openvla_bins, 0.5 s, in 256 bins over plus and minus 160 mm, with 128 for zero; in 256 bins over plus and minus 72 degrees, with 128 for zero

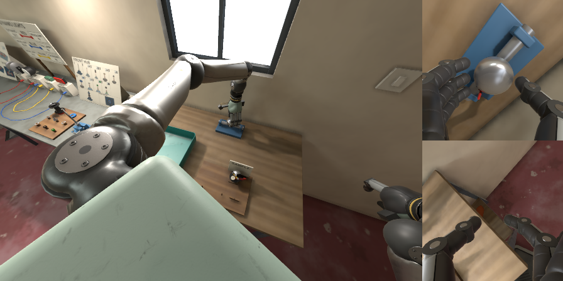R 499 170 425, 38 16 91, 45 83 -34, 30, tips 0 -25 145, 23 103 129, 0 23 147, -23 98 133. L 127 -127 858, -1 61 79, -22 -77 59, 61, tips 0 40 145, 23 -38 146, 0 -39 146, -23 -38 146. Base. Head 42 52. Camera 697, 0 -61 -79

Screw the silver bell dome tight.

128 128 128 128 128 128 61 128 128 128 128 128 128 128 128 128 128 128 128 128 130 130 128 128 128 123 128 128 128 128 128 128 128 128 128 128 128 128 128 128 128 128 128
